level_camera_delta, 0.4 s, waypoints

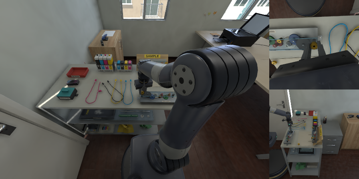R 57 514 404, 0 100 0, -97 0 -24, 23. Base. Head 0 50. Camera 594, 0 77 64, 100 0 0

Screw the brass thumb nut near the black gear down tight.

R501500499501603500494 B500500500 E503500
